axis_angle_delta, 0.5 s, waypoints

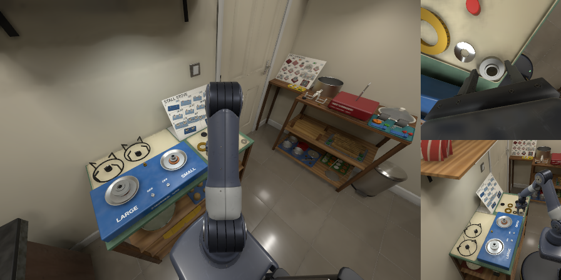R 396 -272 35, 0 0 -100, -73 -68 0, 62. Base. Camera 3 100 729, 54 -46 -71, -64 -76 0

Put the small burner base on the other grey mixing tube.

position: 0.0 0.0 -1.4; rotation: -0.22 -0.34 0.91 0.2
base: 0.0 0.0 0.0
